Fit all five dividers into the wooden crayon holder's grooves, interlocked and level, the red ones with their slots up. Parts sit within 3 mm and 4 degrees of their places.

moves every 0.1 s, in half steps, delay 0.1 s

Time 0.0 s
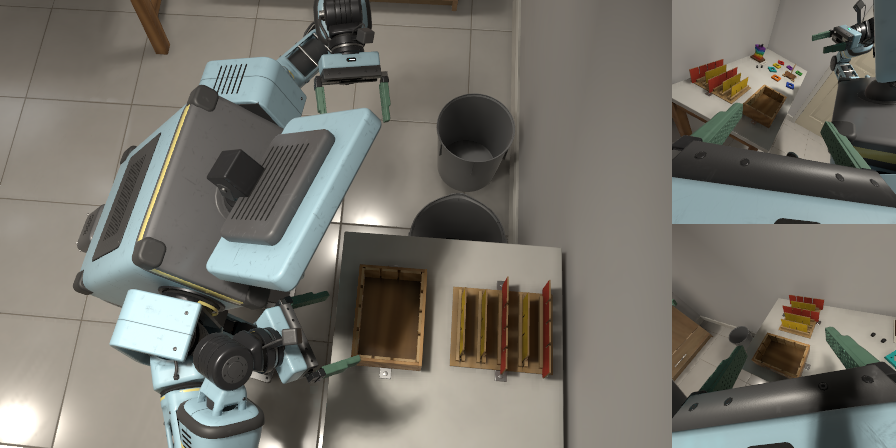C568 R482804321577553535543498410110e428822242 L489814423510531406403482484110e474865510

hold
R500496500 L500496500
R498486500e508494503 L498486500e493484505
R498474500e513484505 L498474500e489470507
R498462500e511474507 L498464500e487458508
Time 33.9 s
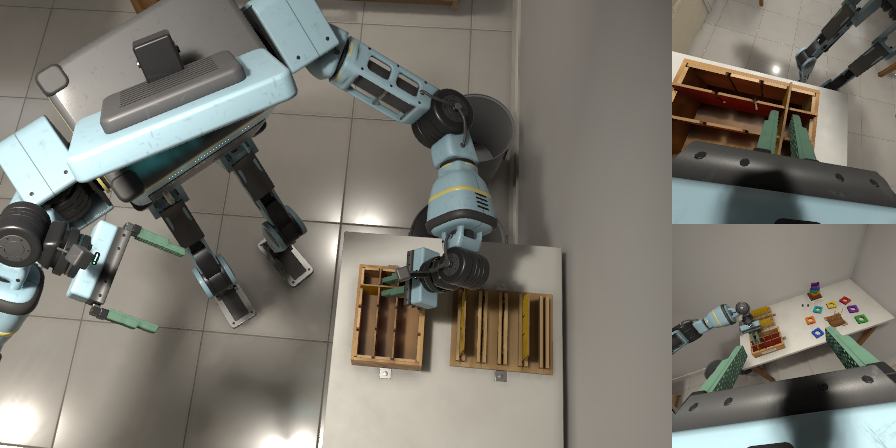C568 R420764326582553478475498403110e333787301 L501872359435575507510499599023e531828432

L500494500
L500470500
L504446500500496500500
L515448494500484500500
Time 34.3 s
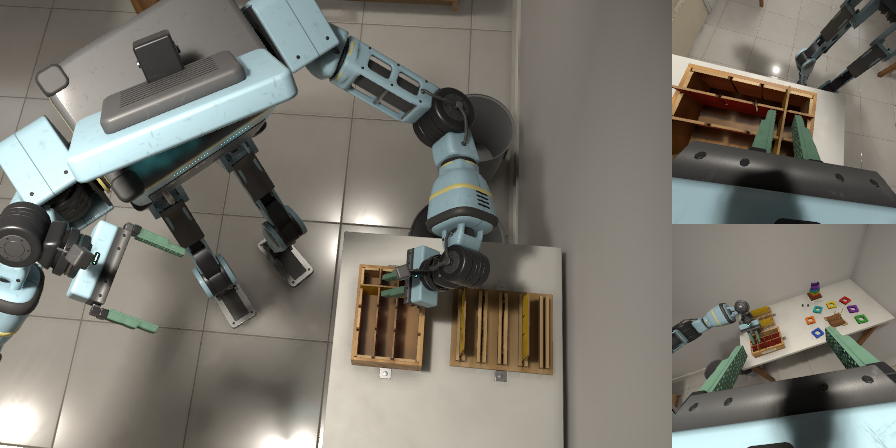C568 R420764326582553478475498403110e333787301 L501868359435576507510499599024e531827432

L525464489500470500500
L533482488500464500500e514486531
L533492488500464500500
L533498486500464500500
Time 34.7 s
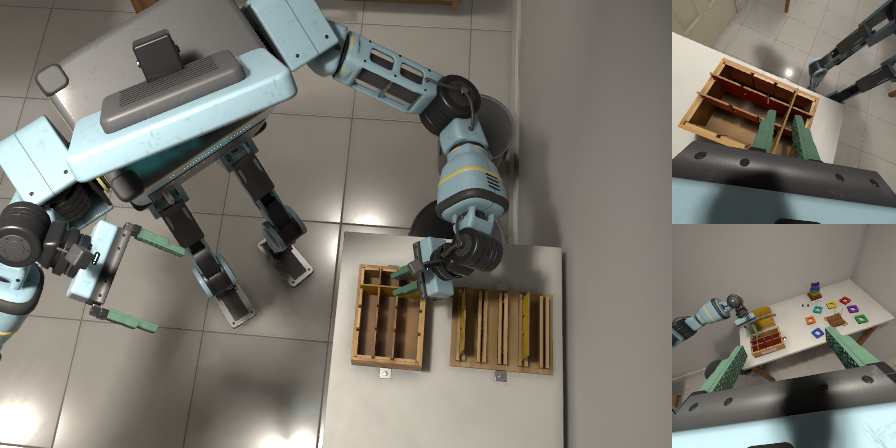C568 R420763326582553478475498403110e333787301 L507861357435576493488499599024e534824437

L531500486500462500500
L531500486500462500500
L533500486500464500500
L533500486500464500500
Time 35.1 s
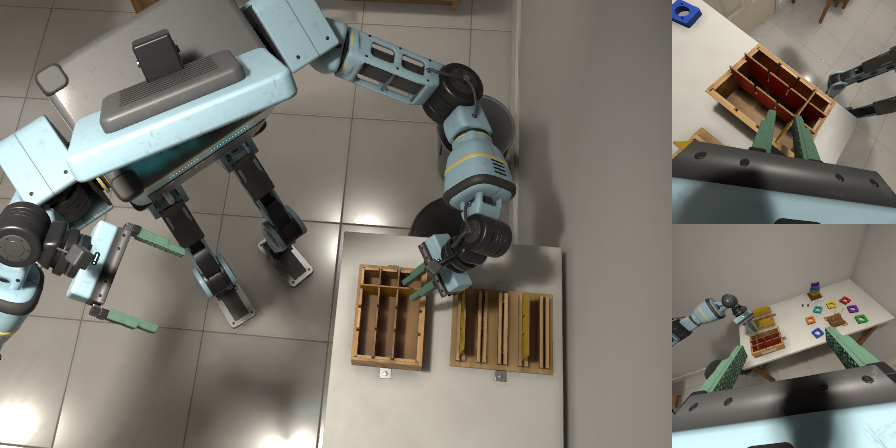C568 R420764326582553478475498403110e333787301 L514861353440576475461499592024e536823443

L533500488500464500500
L531500488500464500500
L533500486498462500500
L533500486498462500500
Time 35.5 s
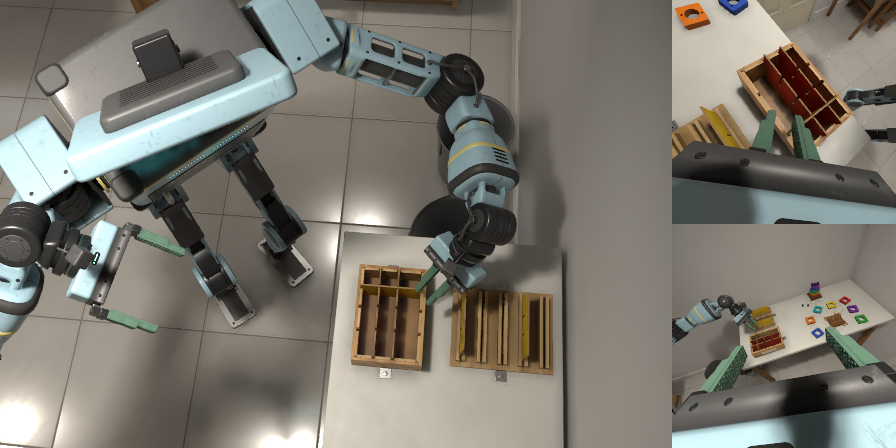C568 R420764326582553478475498403110e333787301 L520861351447576462440499580024e537823448

L533500488500464500500
L533498486500464500500
L531500486500464500500
L531500486500464500500
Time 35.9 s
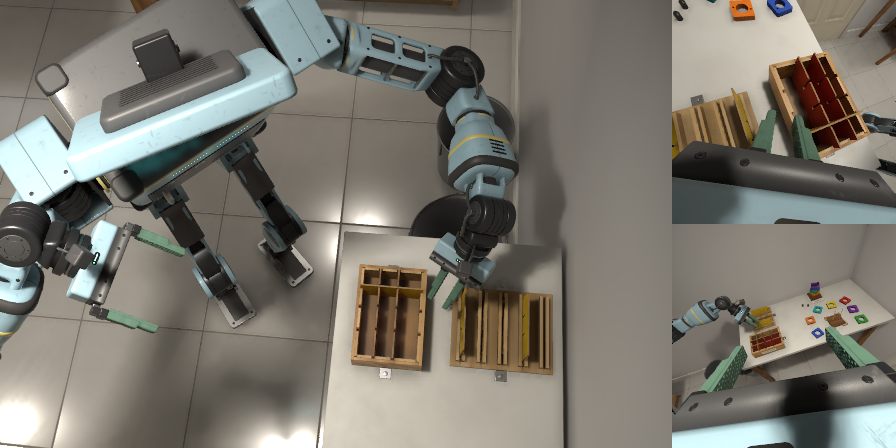C568 R420764326582553478475498403110e333787301 L528861347462576447418499558024e537822453

L531500486500464500500
L533502486502464500500
L533502488502464500500
L531502488500464500500
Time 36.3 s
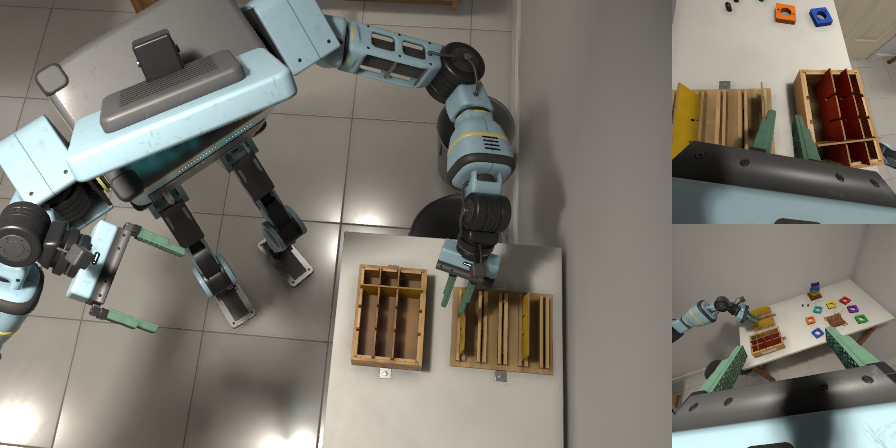C568 R420764326582553478475498403110e333787301 L535861344478577440406499533024e537822454

L529506488500466500500
L521512491500476500500
L513516494500484500500
hold
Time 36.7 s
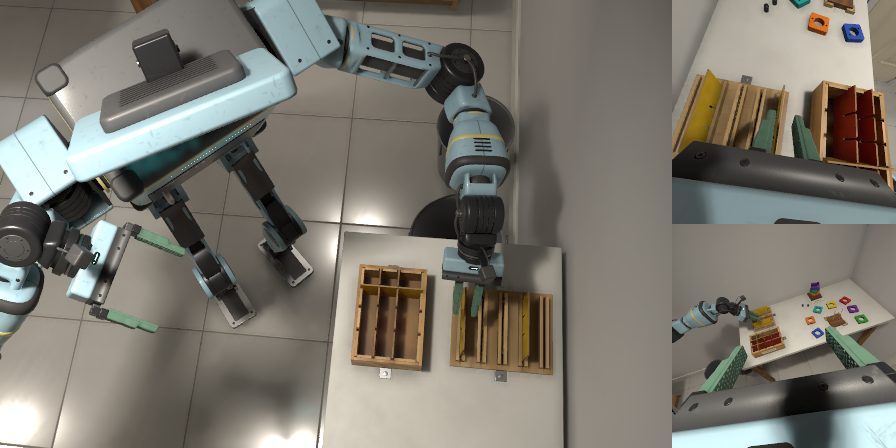C568 R420764326582553478475498403110e333787301 L540863342491577436401499512024e537823454

hold
L500500498
hold
L500502500
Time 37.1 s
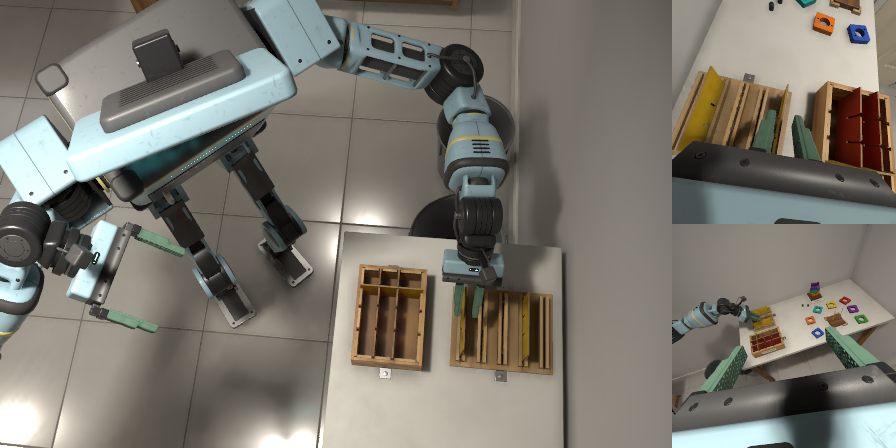C568 R420764326582553477475498403110e333787301 L541864342492577436401499510024e537823454

L500518500500498498500
L500534498
L500538498
L500532500
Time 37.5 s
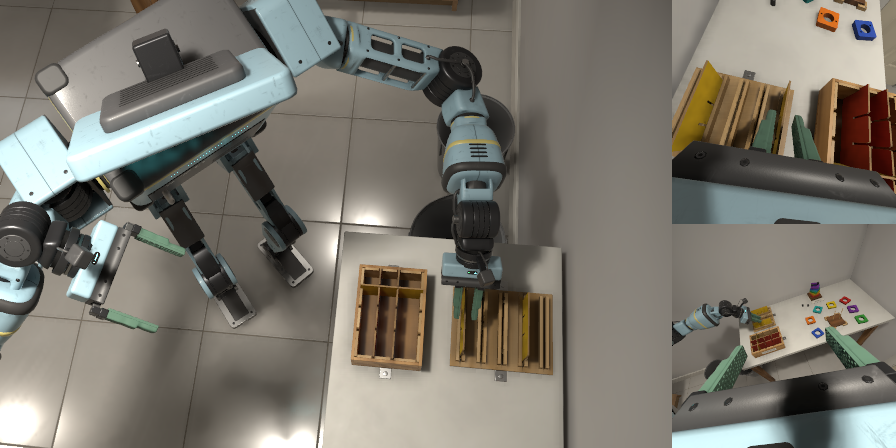C568 R420764326582553478475498403110e333787301 L541869342494577436400500509024e536825454

L502518500
hold
hold
L498500502500500500476
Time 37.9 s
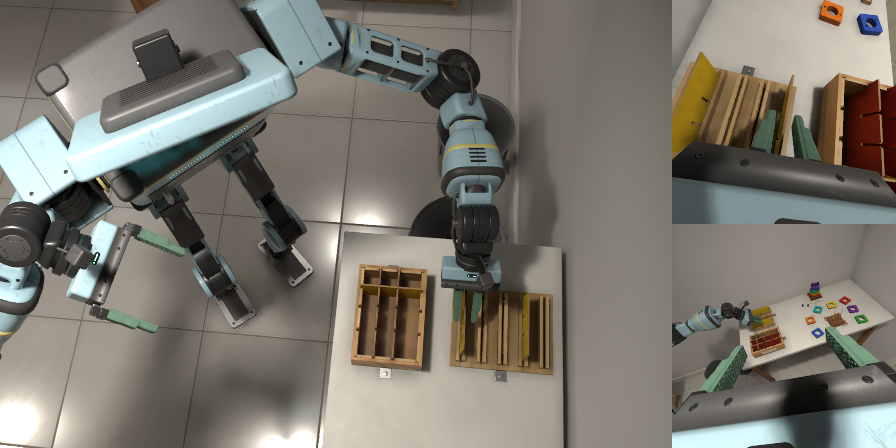C568 R420764326582553477475498403110e333787301 L541872342494577436400500510024e535826454

hold
L500500500
hold
hold
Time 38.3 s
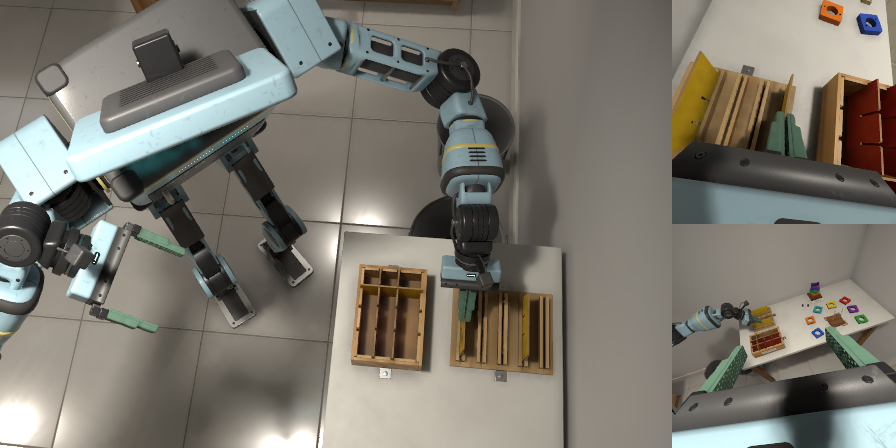C568 R420764326582553478475498403110e333787301 L541872342494577436400500510002e535826454

hold
L500472500
L500440500
L500412500e516462502
L496406500500496500500e516460498
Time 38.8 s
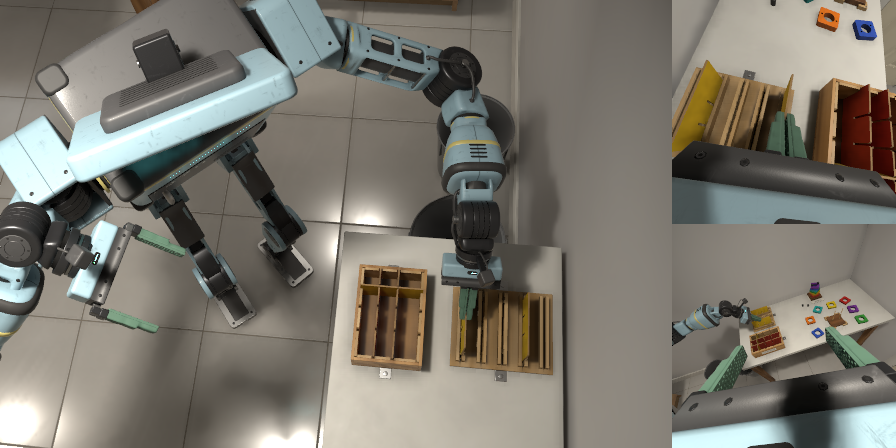C568 R420764326582553478475498403110e333787301 L541866342494577436400500509002e536824454

L486428498502484500500e509474495
L473460495502472502500e503494490
L467484494502466502500e500504484
L469494494502464500500e498508480
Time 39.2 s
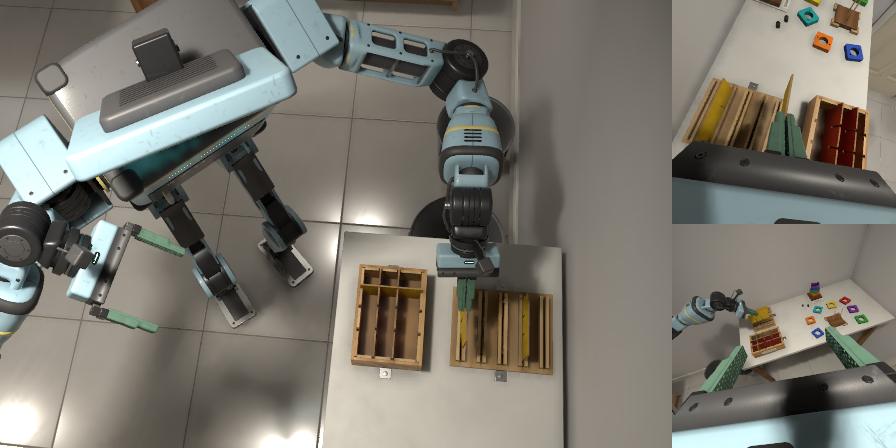C568 R420764326582553477475498403110e333787301 L538851341501577437400499498002e539819453

L469498494502464500500
L469498494502464500500
L469500494502462500500
L469502494502462502500
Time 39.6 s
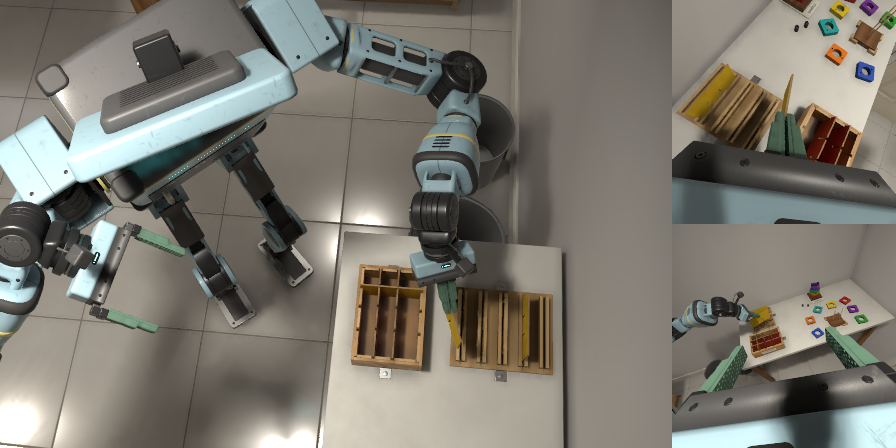C568 R420764326582553477475498403110e333787301 L531850340518578440404500471002e537821447

L469502496502464502500
L469500496502464500500
L469500494502464500500
L471500493502464502500
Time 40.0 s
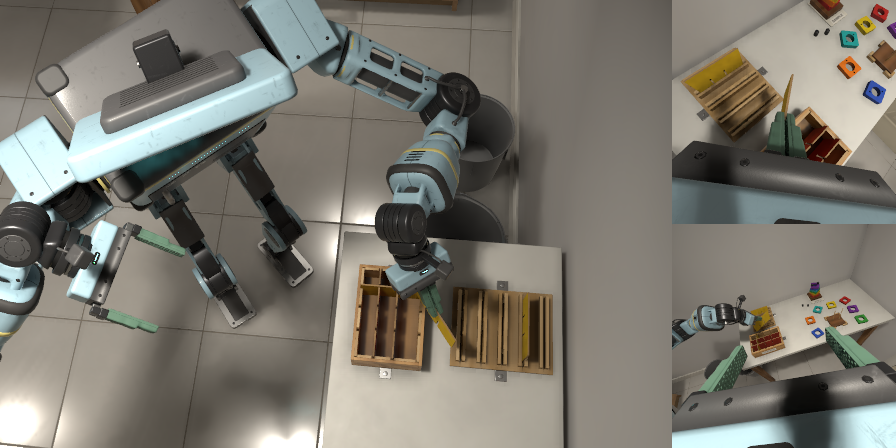C568 R420764326582553477475498403110e333787301 L524850339534579449416500445002e534825437

L469502494502462502500e481498444
L469502494502462502500e485484443
L471500495502464502500e483482444
L469502496502464502500e481484444
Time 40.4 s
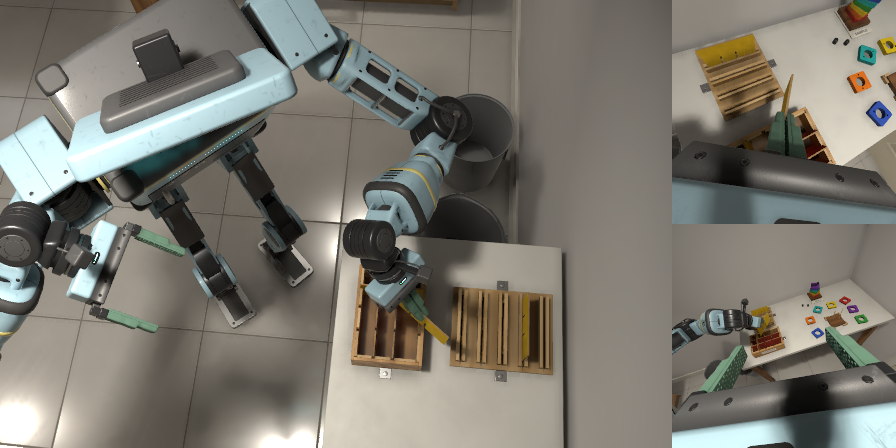C568 R420763326582553477475498403110e333787301 L518850338546580461435500424002e529825425

L469500494500464502500e479480444
L469500494500464502500e477480444
L469500496502464502500e473480447
L471502495502464502500e474476449
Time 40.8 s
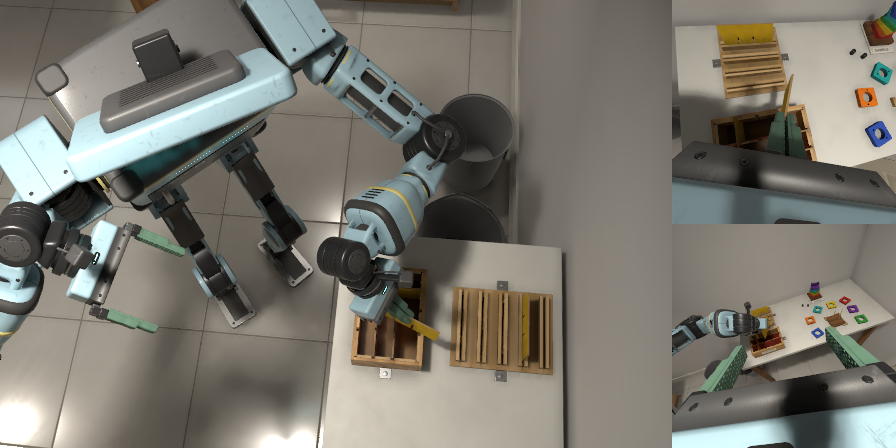C568 R420764326582553477475498403110e333787301 L511850337554580475458500409002e525821413

L471502493500464502500e480456450
L473506495500466502500e484448454
L479510496500476502500e486464467
L488516499500486502500e490488483
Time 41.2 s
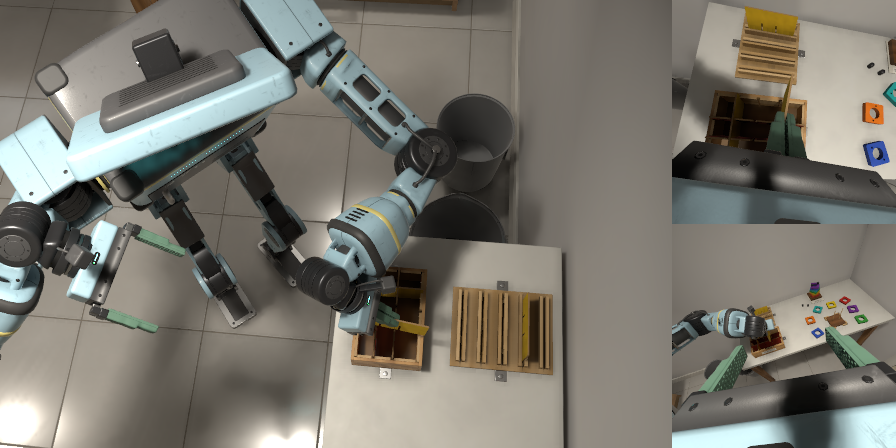C568 R420764326582553477475498403110e333787301 L505850336558581490483501401002e520813402

L496512500500494502500e495496493
L498504500
L498500500500500500500
hold
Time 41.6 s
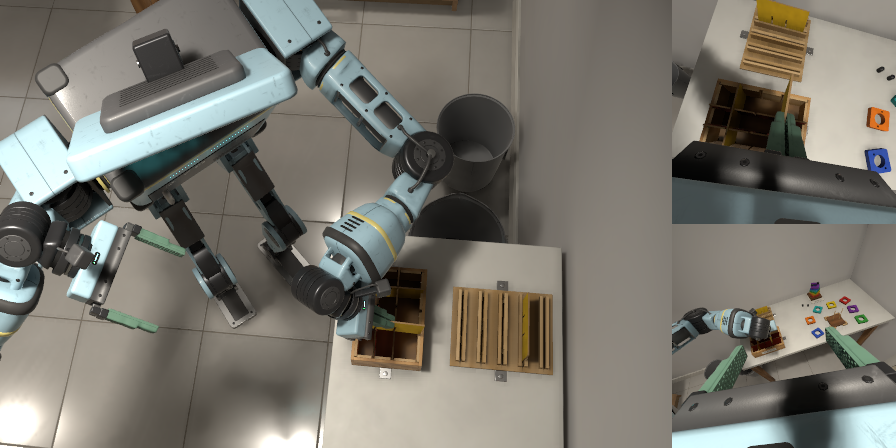C568 R420764326582553477475498403110e333787301 L503852336558581494489501401002e519811400

hold
L500506500500498498500
L500512502e500496498
L500518502500498498500e502492498
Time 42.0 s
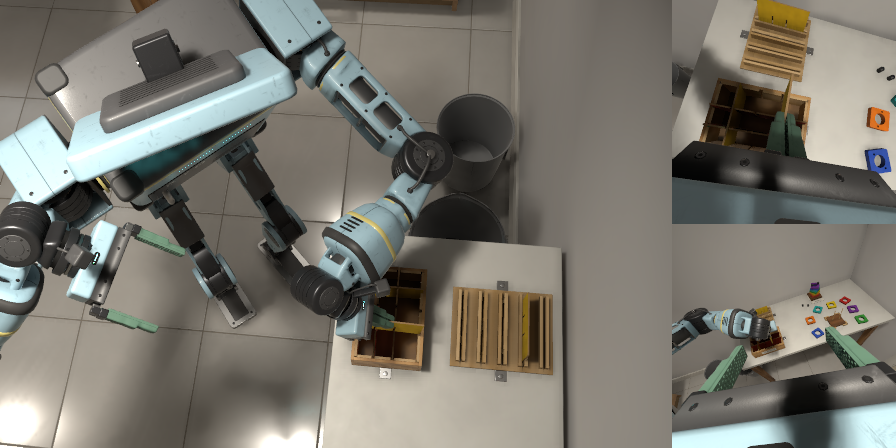C568 R420764326582553478475498403110e333787301 L503852336558581495490501401002e518811400

L502522502e502494500
L500524502e500496500
L500520500e502494500
L504512500e502490498
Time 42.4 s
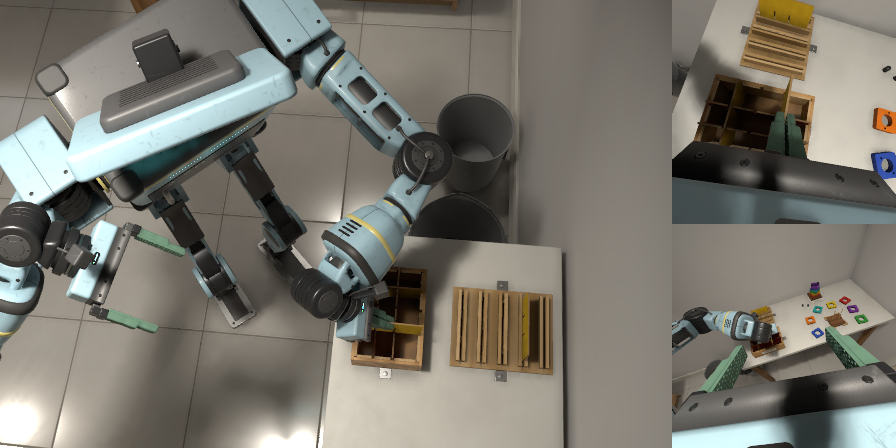C568 R420763326582553478475498403110e333787301 L503857336559580495491501400002e519810399

L506506499e504488500
L502504500500500498500e502488498
L500510500499500494500e497490494
L498516500499500492500e493492491
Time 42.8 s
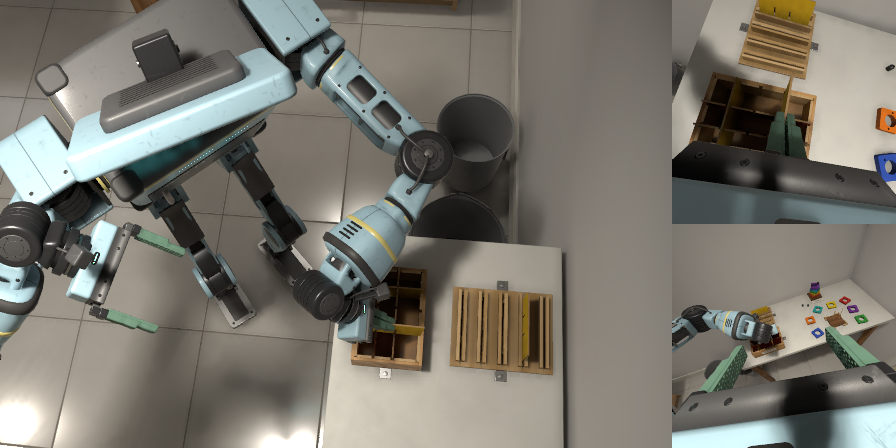C568 R420764326582553477475498403110e333787301 L503859336559580495491501400002e519808399

L498520500499500492500e493494491
L498530500499500494500e491496489
L498534500500500496500e490492487
L498536500e490490487
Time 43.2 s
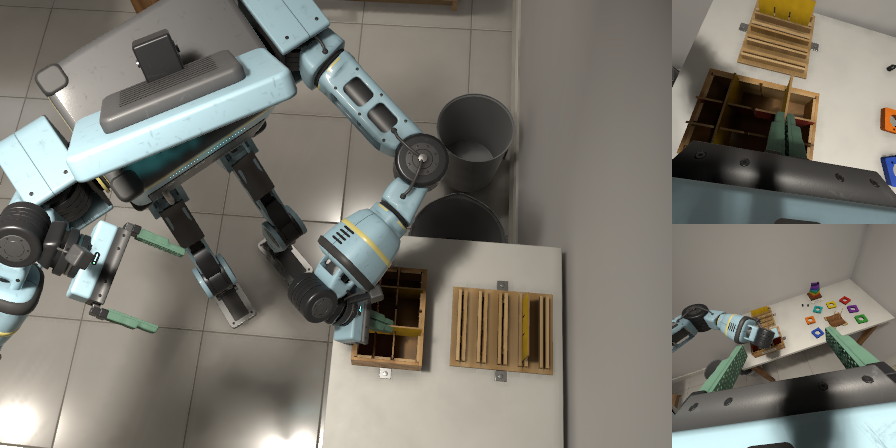C568 R420764326582553477475498403110e333787301 L503864336564577494491501400002e517807397

L498536502e491492489
L500526500e493496493
L500516500500500500500
L500508502
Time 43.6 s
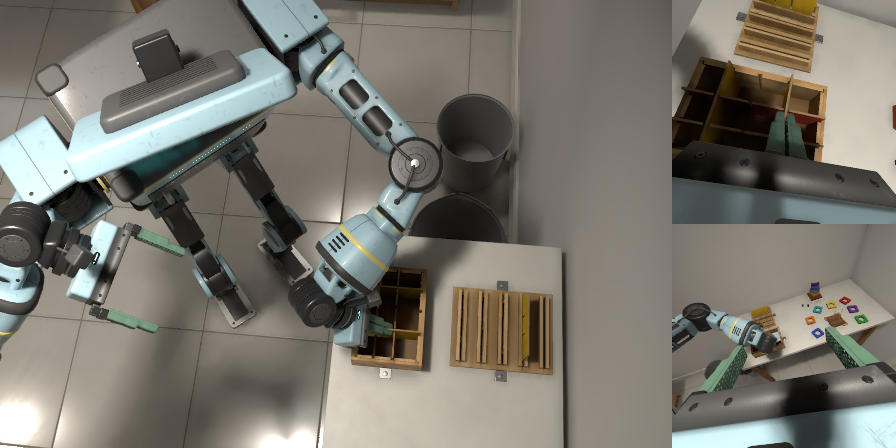C568 R420763326582553478475498403110e333787301 L502871336565576494491500400002e516805395

hold
hold
L500504500500500502522
hold
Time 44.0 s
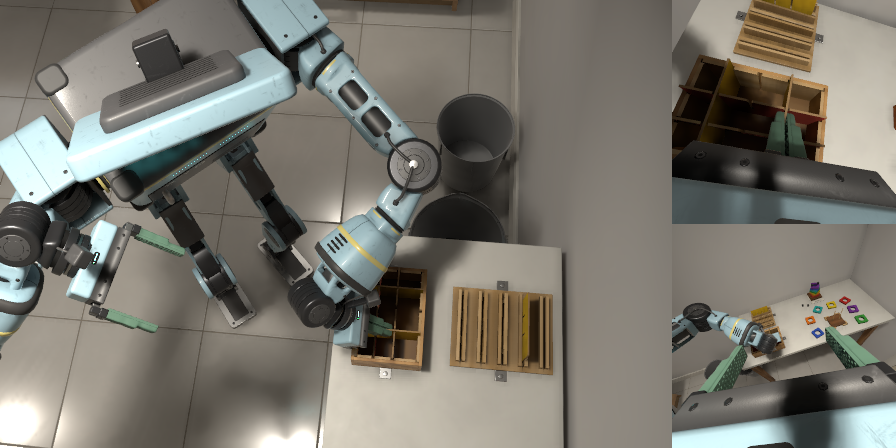C568 R420764326582553477475498403110e333787301 L502871336565575494491500400002e515805395

hold
hold
L500484502
L502456502
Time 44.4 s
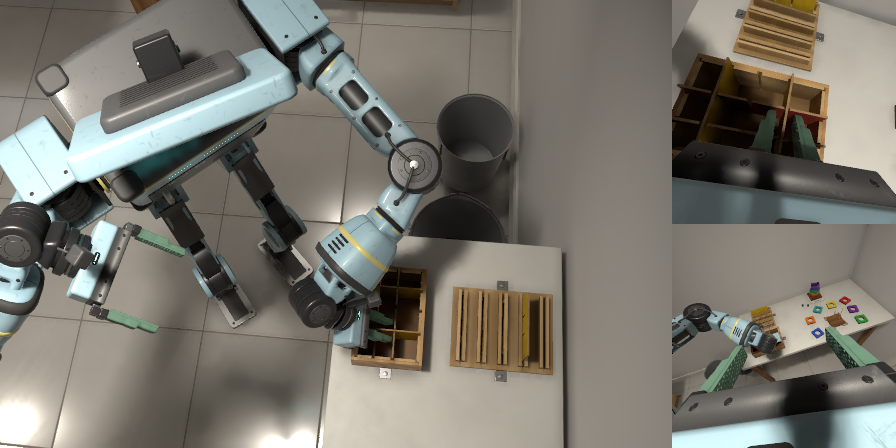C568 R420764326582553477475498403110e333787301 L502872336565576494491500400024e515805395

L514444500500508500500
L534456502500524500500
L551476504500534500500
L557490503500536500500
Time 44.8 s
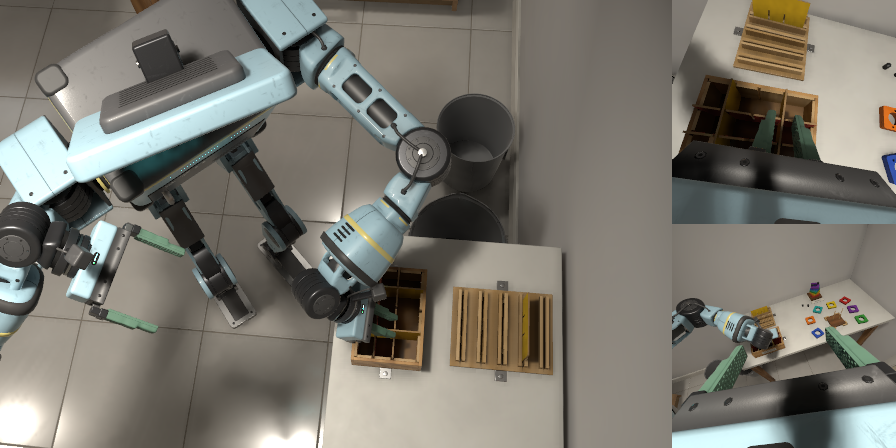C568 R420764326582553478475498403110e333787301 L506862336564576489483500402024e520799398

L557498501500536498500
L557500503500538498500
L555500503500538500500
L559500503498538500500e538480568
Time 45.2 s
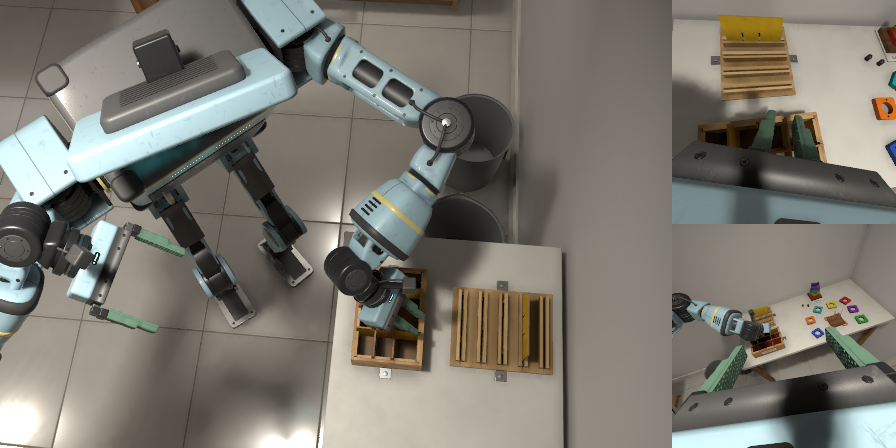C568 R420764326582553478475498403110e333787301 L518861337559575472456501410024e531795411

L557500503498536500500
L555500503498536500500
L555500503500538500500
L557500503500538500500
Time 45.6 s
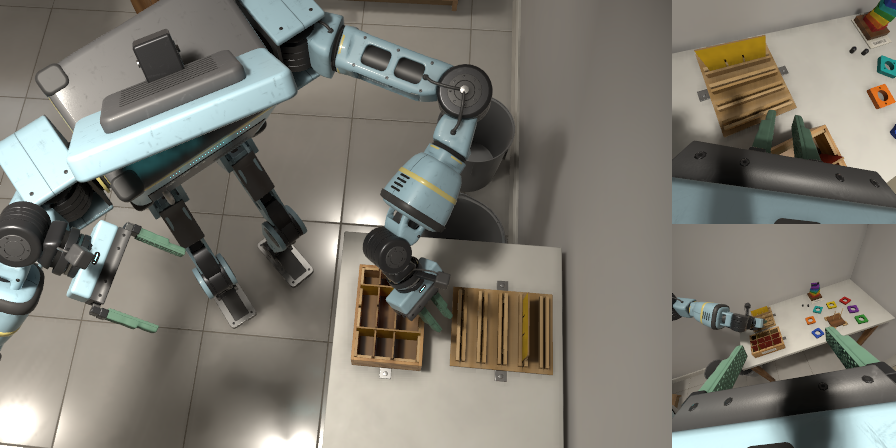C568 R420763326582553478475498403110e333787301 L529861337551575458436500423024e538792425

L557498501498536500500
L557498501498536500500e512484549
L557500503498538500500e509482543
L557500503498538500500e506482534
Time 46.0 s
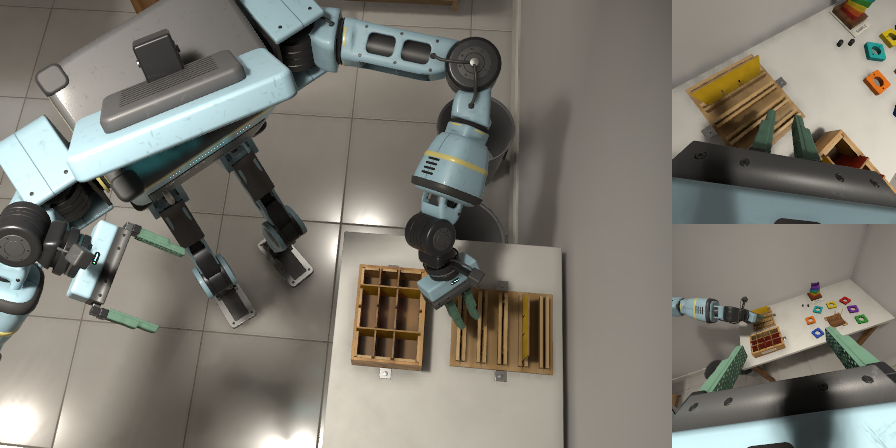C568 R420764326582553478475498403110e333787301 L542861337537575445417500444024e542790438

L553500504500534500500
L546496500498530500500
L542500501498528500500
L540500501500526498500
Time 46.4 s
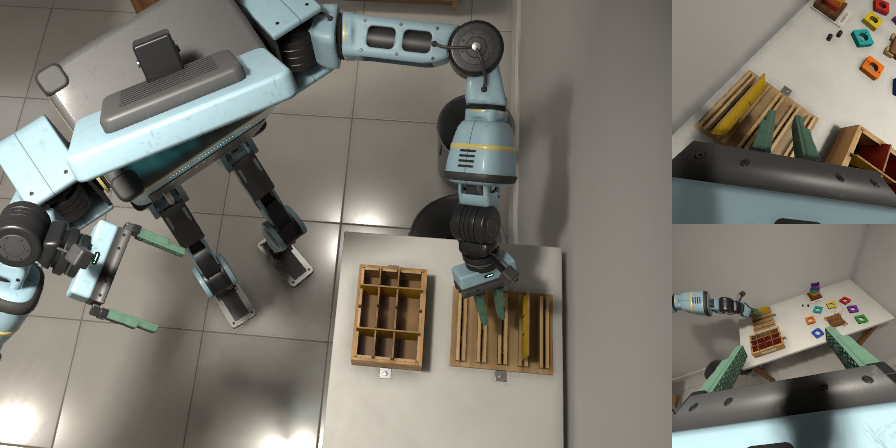C568 R420763326582553477475498403110e333787301 L555861338519575437404499470024e543785443

L538496499500522498500e501514508
L534498500500522498500e504540514
L534504502500522500500e502554514
L540504501500526500500e499562506
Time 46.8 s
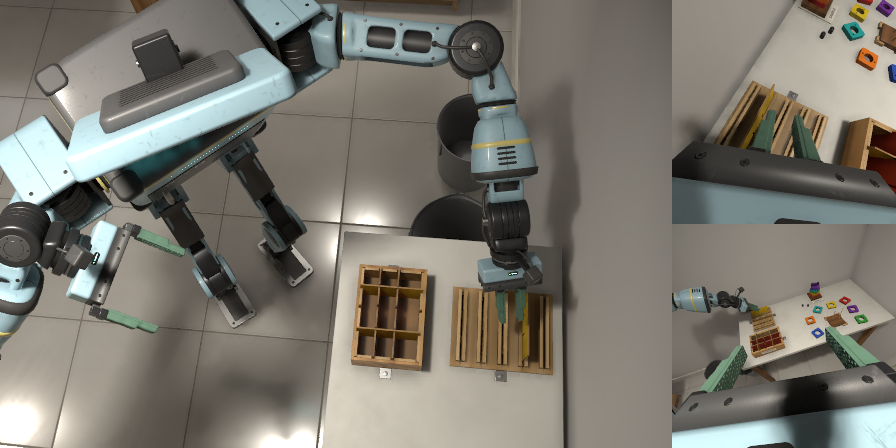C568 R420764326582553478475498403110e333787301 L563861338508575434401500488024e543788444

L545504503500528498500e495562495
L532514502498524498500
L520516502498516498500
L510514501500508500500
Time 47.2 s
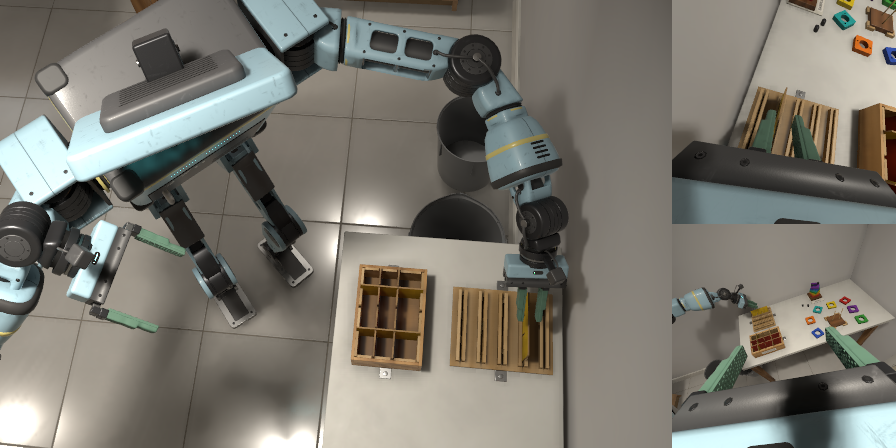C568 R420763326582553477475498403110e333787301 L571862339495574433400499506024e542800443

hold
hold
hold
L498516498500500498500
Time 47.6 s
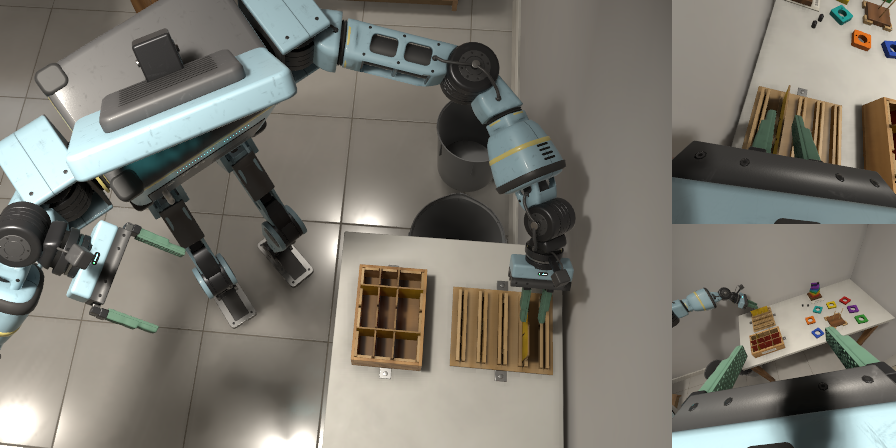C568 R420764326582553478475498403110e333787301 L572864339492574433401499510024e542802441

L496534497
L496538498
L498530500
L500518500
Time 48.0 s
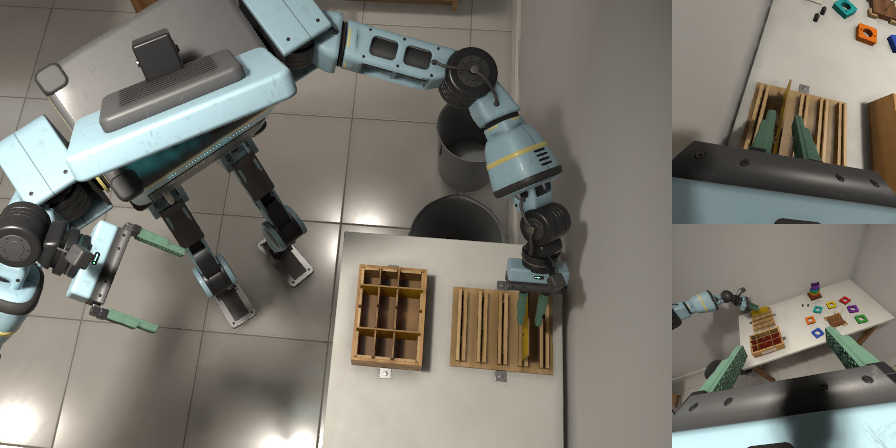C568 R420764326582553478475498403110e333787301 L572870338493574433401499510024e541805440

hold
hold
L500500500500500498476
hold
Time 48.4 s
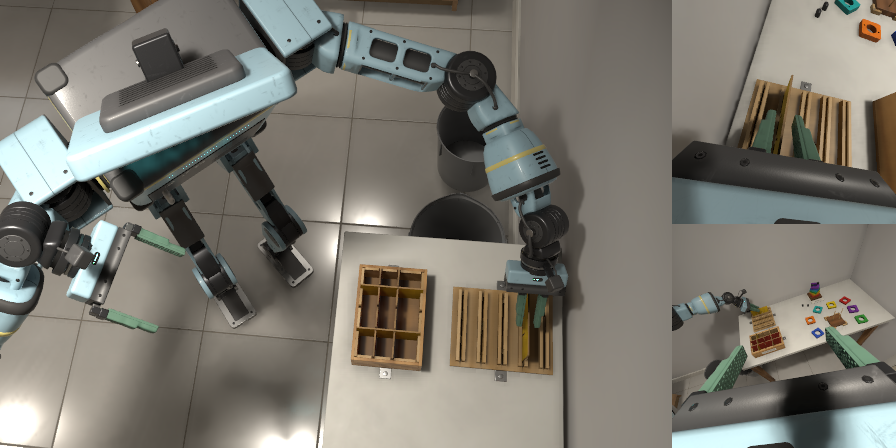C568 R420764326582553477475498403110e333787301 L572872338493574433401499510024e541807440

hold
hold
hold
hold
L500470500
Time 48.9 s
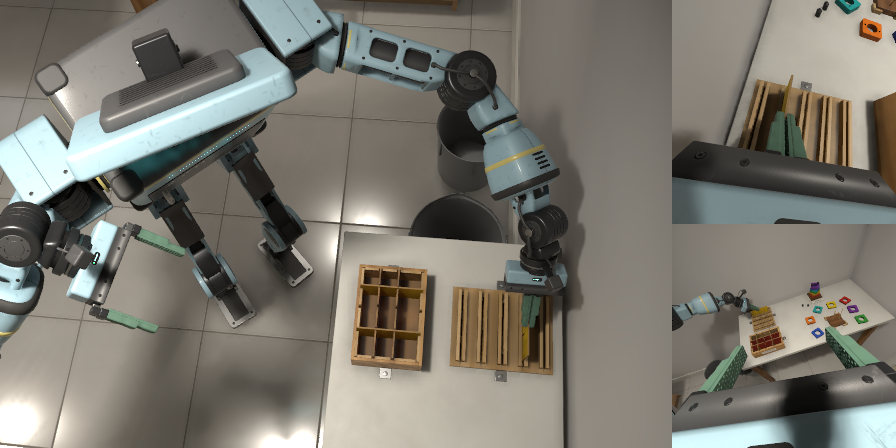C568 R420764326582553478475498403110e333787301 L572872338493574433401500510002e541806440

L500436500
L498410500
L492406501502498502500
L476430503502486502500
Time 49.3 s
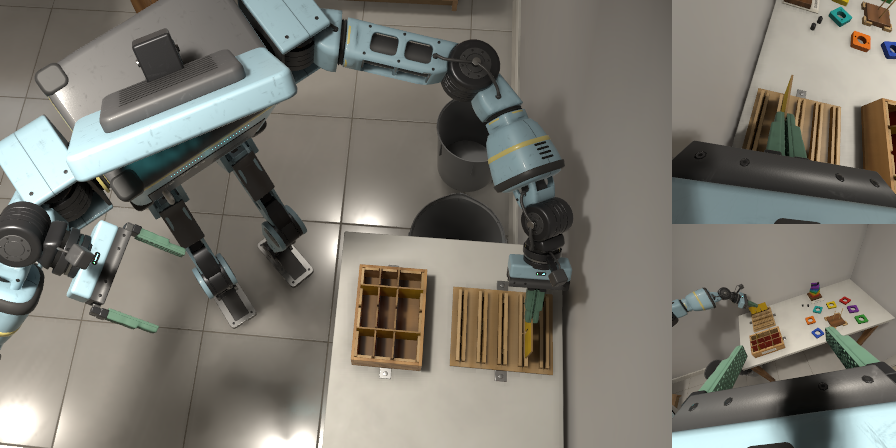C568 R420764326582553478475498403110e333787301 L571860338494574433400501510002e542800443

L458458505502472502500e506436534
L448484506500468502500e503438526
L449494508500470502500e500452516
L451502508502470502500e499478512
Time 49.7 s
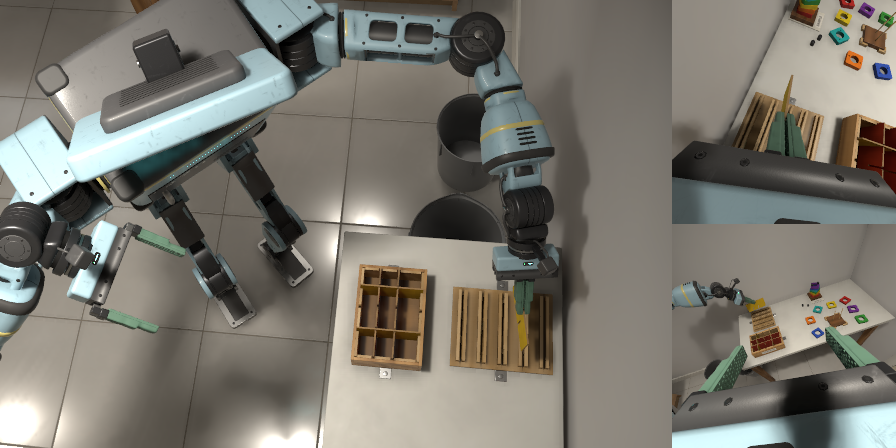C568 R420764326582553478475498403110e333787301 L564849339505575434400501493002e544788448

L452502506502468502500e501504506
L452502506502468502500
L448500506500464502500
L444500505500462502500
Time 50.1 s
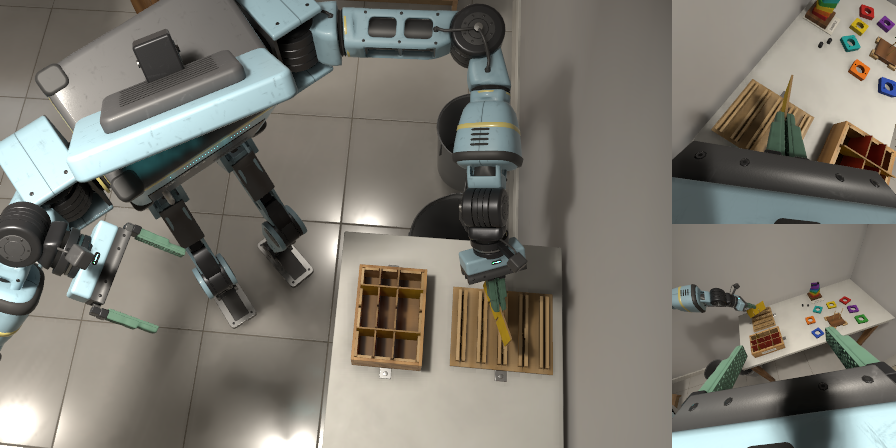C568 R420764326582553478475498403110e333787301 L554850341520576438404500470002e544786450

L444500507502462502500
L446500506502462502500
L446502506502462500500
L446500506502462500500e492498447
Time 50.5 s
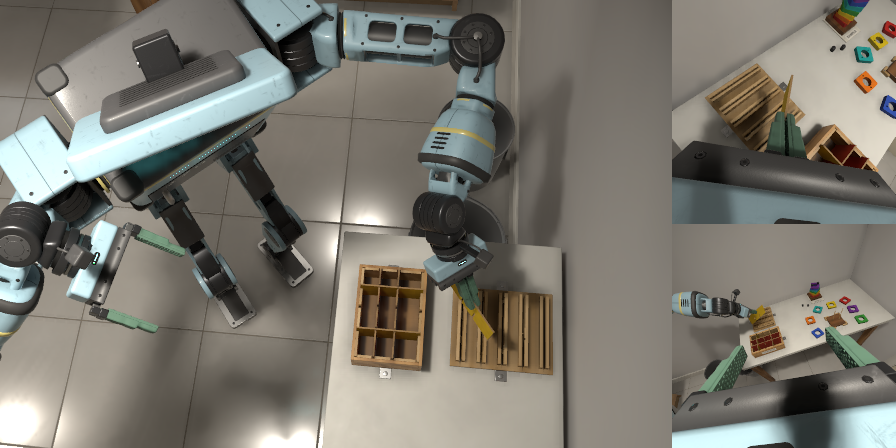C568 R420764326582553478475498403110e333787301 L542849343536576446416500445002e543787445

L444502507502462502500e489496443
L444502507502462502500e484496437
L445502509502462502500e480492434
L445502509502462502500e478494434
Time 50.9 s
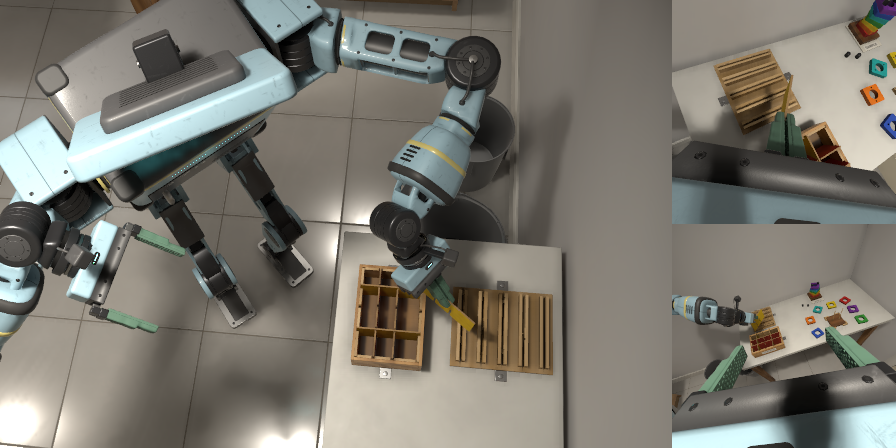C568 R420764326582553478475498403110e333787301 L531849344547577457433500426002e541787432

L446500506502464502500e474502433
L446500506502462502500e470508433
L446500506500462500500e468510437
R500500500 L446502506500464500500
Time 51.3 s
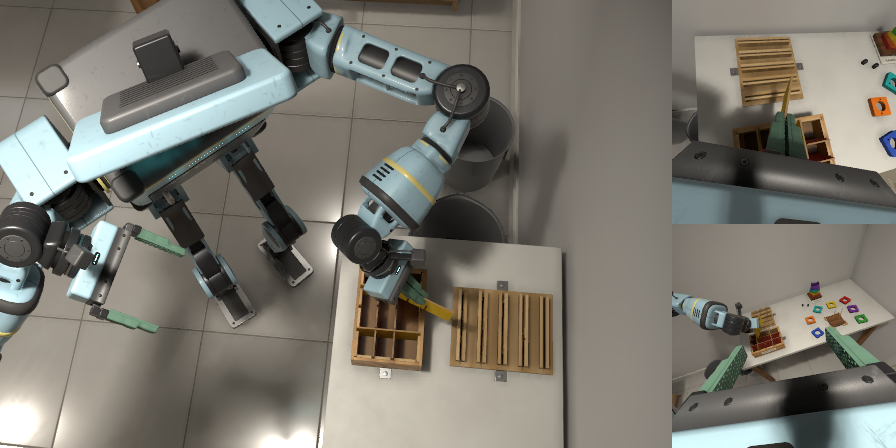C568 R420764326582553478475498403110e333787301 L518849346558578474459500409002e535787418

L447504508502464502500
L453504508502466502500e466500450
L466514504500476502500e471486461
L480520500500488500500e479486472
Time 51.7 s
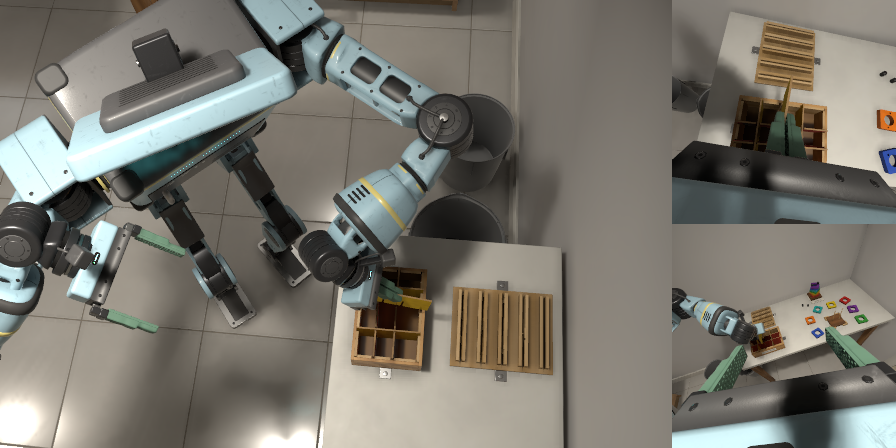C568 R420764326582553477475498403110e333787301 L506850348562578491485501401002e527789405

L492514501500494500500e490494487
Le498498498
hold
hold
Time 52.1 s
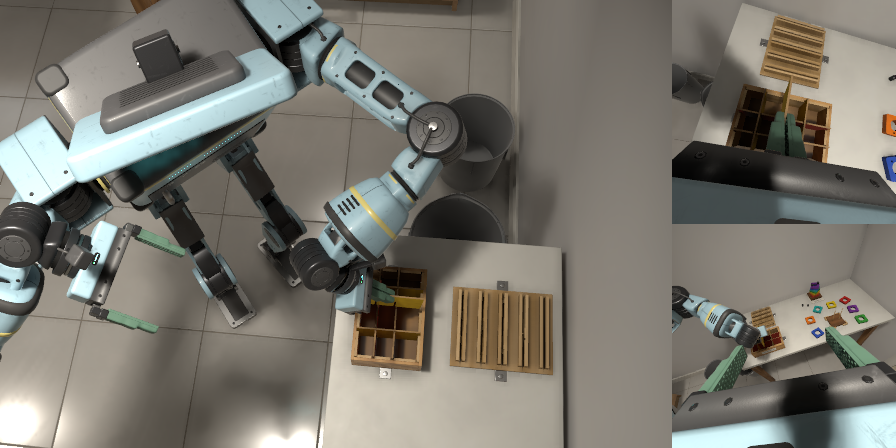C568 R420764326582553478475498403110e333787301 L504853348562578495491500400002e524788402

L502506500500502500500
L504510498
L504516498
L502522500
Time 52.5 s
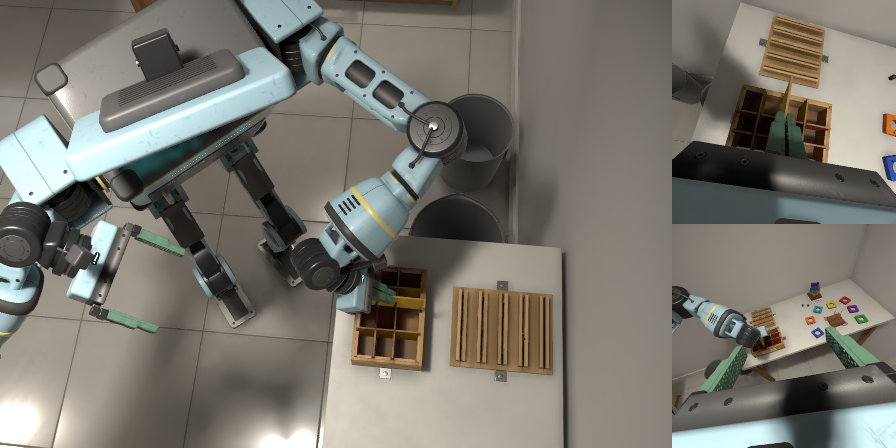C568 R420764326582553478475498403110e333787301 L504854348562578494490500400002e524788402

L500524500
L500522500
L502512500
L504506500
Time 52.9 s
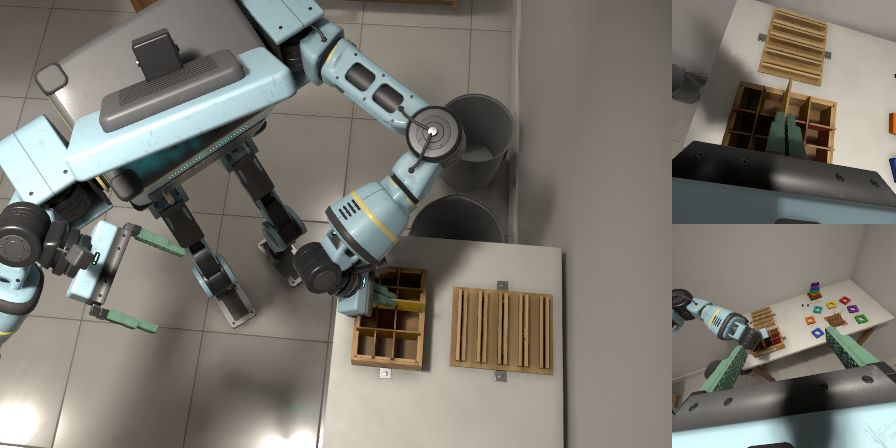C568 R420764326582553477475498403110e333787301 L504858348562578494490500400002e524791401

L504506500500500498500
L500510500500500496500
L498514500499500492500
L496520500499500492500
